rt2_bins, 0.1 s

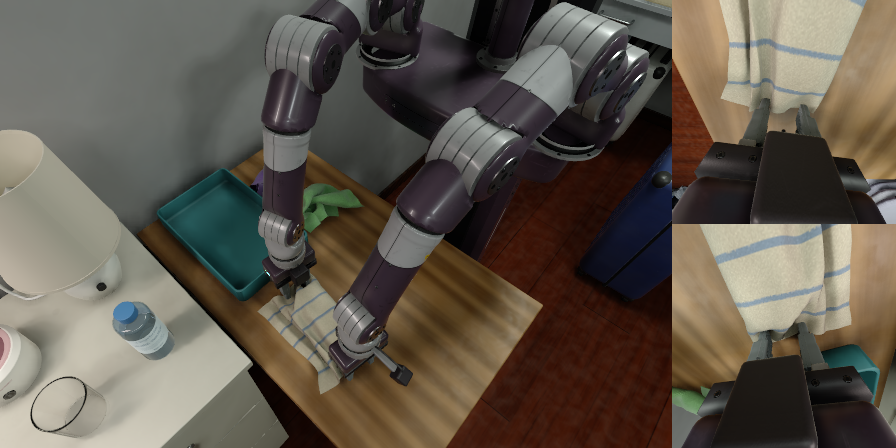R 472 -83 17, -1 -1 -100, 99 -17 -1, 39. L 507 126 16, -1 0 -100, -98 17 1, 40. Base. Camera 706 275 790, -43 -42 -80, -68 73 -2

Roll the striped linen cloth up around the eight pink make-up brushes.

0 128 128 127 128 128 128 149 128 128 127 128 128 128 147 128 128 128
